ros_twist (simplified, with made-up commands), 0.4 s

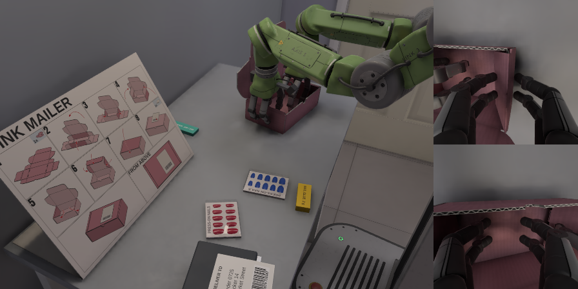R 399 -62 25, 3 24 -97, 7 97 24, 50, tips 18 -32 146, 18 33 146, -18 33 146, -18 -33 147. L 423 58 42, 1 -21 -98, 8 97 -21, 28, tips 19 22 147, 18 -22 146, -18 -22 147, -18 22 146. Base. Camera 33 893 612, 45 -66 -60, -83 -56 0

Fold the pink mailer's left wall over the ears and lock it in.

right_twist: {linear: {x: 0.000, y: -0.001, z: 0.000}, angular: {x: 0.00, y: 0.00, z: 0.00}}
right_gripper: {position: 0.059}
right_thumb: {thumb_x: 0.000, thumb_y: 0.000, thumb_z: 0.000}
right_index: {index_x: 0.000, index_y: 0.000, index_z: 0.000}
right_middle: {middle_x: 0.000, middle_y: 0.000, middle_z: 0.000}
right_ring: {ring_x: 0.000, ring_y: 0.000, ring_z: 0.000}
left_twist: {linear: {x: -0.001, y: -0.002, z: -0.001}, angular: {x: 0.05, y: -0.03, z: 0.00}}
left_gripper: {position: 0.027}
left_thumb: {thumb_x: 0.000, thumb_y: 0.000, thumb_z: 0.000}
left_index: {index_x: 0.000, index_y: 0.000, index_z: 0.000}
left_middle: {middle_x: 0.000, middle_y: 0.000, middle_z: 0.000}
left_ring: {ring_x: 0.000, ring_y: 0.000, ring_z: 0.000}
cmd_vel: {linear: {x: 0.000, y: 0.000}, angular: {z: 0.000}}
